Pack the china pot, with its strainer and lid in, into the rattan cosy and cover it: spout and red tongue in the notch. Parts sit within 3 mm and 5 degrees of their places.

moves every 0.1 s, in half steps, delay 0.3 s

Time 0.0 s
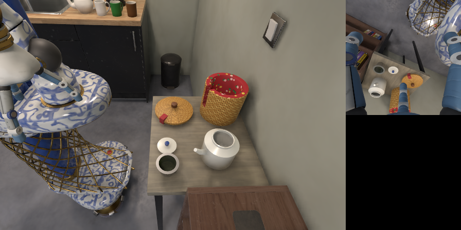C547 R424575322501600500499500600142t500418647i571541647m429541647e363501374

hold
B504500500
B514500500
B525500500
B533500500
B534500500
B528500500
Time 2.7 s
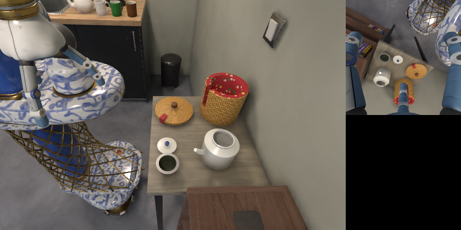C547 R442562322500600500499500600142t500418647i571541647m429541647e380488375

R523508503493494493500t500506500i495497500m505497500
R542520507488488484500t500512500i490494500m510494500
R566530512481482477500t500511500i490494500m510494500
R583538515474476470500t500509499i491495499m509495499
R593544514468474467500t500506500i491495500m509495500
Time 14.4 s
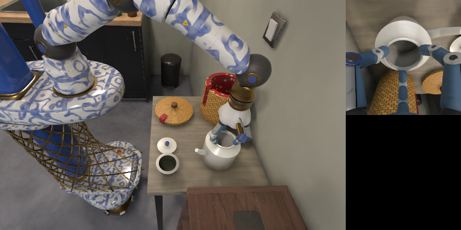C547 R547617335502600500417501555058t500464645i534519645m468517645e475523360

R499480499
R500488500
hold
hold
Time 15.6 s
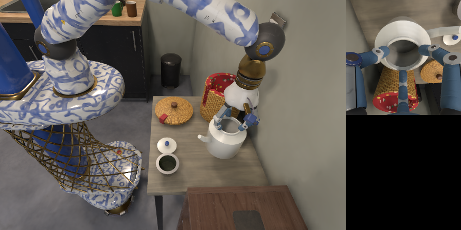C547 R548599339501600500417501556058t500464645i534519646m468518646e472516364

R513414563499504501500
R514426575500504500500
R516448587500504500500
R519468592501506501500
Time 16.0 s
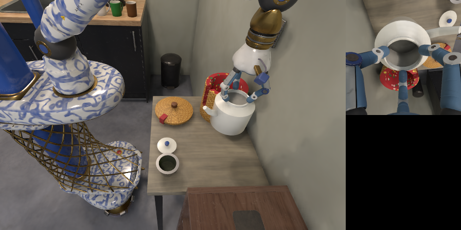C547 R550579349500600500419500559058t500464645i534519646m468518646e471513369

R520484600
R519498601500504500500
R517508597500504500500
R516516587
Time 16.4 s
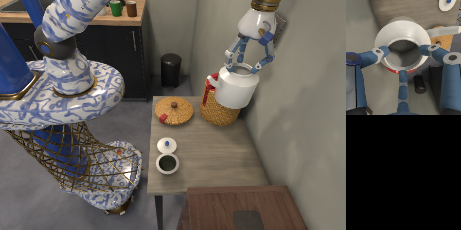C547 R554567367500600500422500562058t500464645i534519646m468518646e473513377

R512518565500502500500
R507516543
R502508520
hold
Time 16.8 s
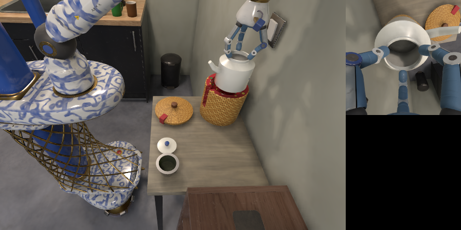C547 R558569388500600500423500564058t500464645i534519646m468518646e477517387

hold
R497496500
hold
hold
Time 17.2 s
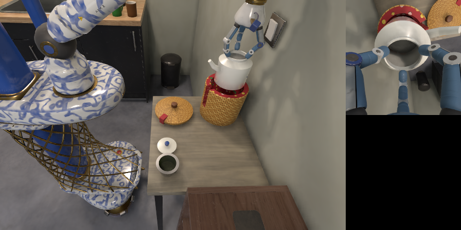C547 R559572394500600500423500564058t500464645i534519646m468518646e478519389

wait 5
R497512500500500503500
R499532501
R500552500
R499562499e500498506
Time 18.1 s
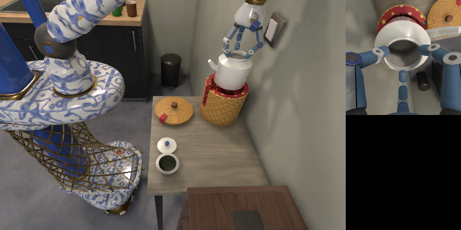C547 R559572394500600500423500564058t500464645i534519646m468518646e478519389

R497566500
R499566501
R500566500
R499564499
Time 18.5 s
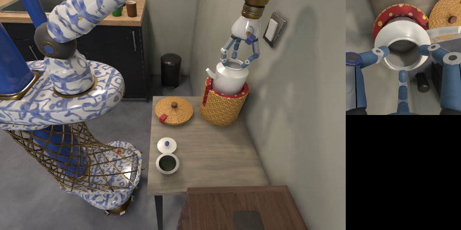C547 R559583394498600500423499564058t500464645i534519646m468518646e479519390

R497552500
R497540500
R500520500
hold
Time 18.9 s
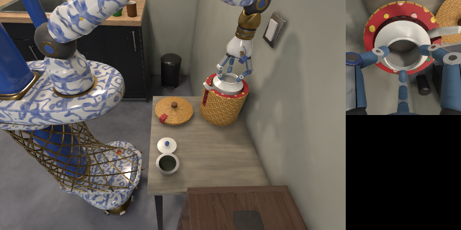C547 R559598394498600500423499564058t500464645i534519646m468517646e480521390

hold
hold
hold
R500510500
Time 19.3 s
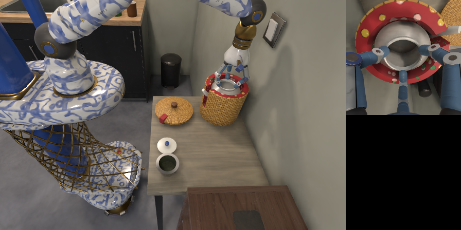C547 R559604394498600500423499564058t500464645i534519646m468518646e481523390

R500524500500502503500
R499528499
R497524500500500500500
R497516500
R499512501
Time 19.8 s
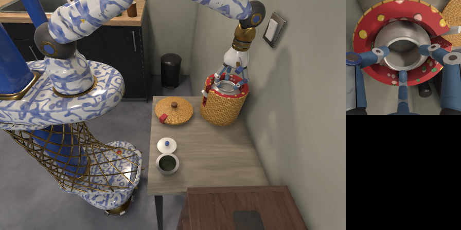C547 R559607394498600500424498565058t500464645i534519646m468518646e482524390

R500506500
hold
hold
R500500500t500519494i474485489m526486489
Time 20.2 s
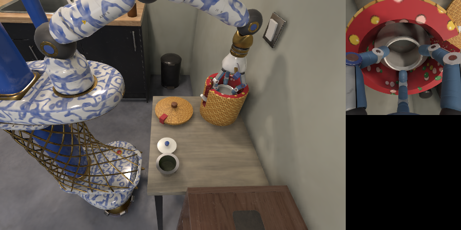C547 R559612394498600500424498565058t500464645i534519646m468518646e482525390

Rt500510498i484491495m515492495
R500496500t500500501i496498500m502499500
R500490500t500496502i500501501m498502501
R500478500t500496501i501501501m497502501
R500466500
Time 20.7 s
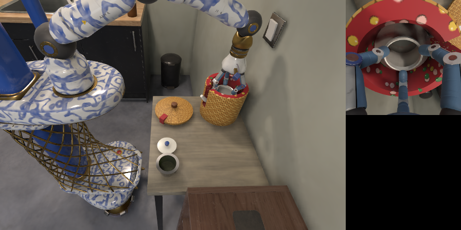C547 R559612394498600500424499565058t500464645i534519646m468518646e482526390

R500452500t500499500m499501500
R499444499
R492442488499500496500
R477446473496500484500
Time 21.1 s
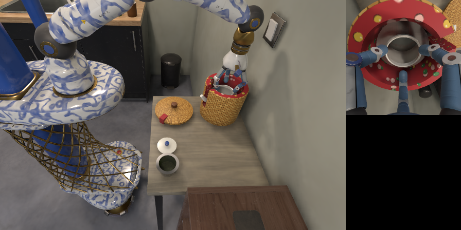C547 R559608394498600500424499565063t500460647i534520647m466519647e482524390

R457458452494500473500
R441478432491500462500
R430492418490500454500
R424496417488498453500
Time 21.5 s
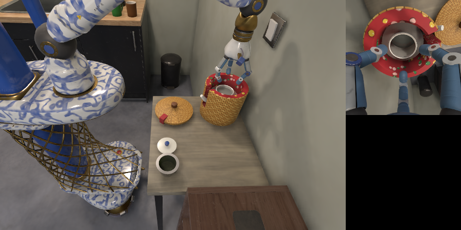C547 R557596391503600498424504565063t500460647i534520647m466520647e475515388

R424500417488498459500
R426506416491500467500
R429514416495500477500
R433522418497500489500
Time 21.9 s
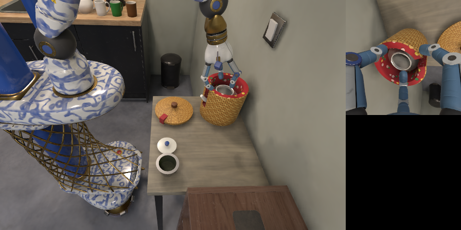C547 R544592375535593491429532563063t500460647i534520647m466520647e452494385

R433530418500500503500
R437536419502500514500e483504436
R441542421506500524500e493514426
R443546422510500534500e506524422
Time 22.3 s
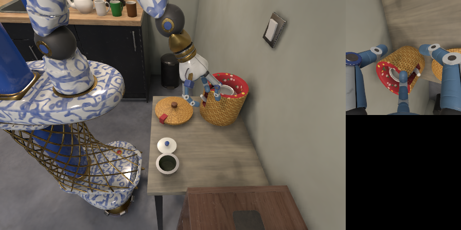C547 R529595357552585487437548561063t500460647i534520647m466520647e437488379

R444550424510500540500e519530427
R445552422510500543500e527536430
R447554426509500541500e529544429
R451556434508502537500e529548434
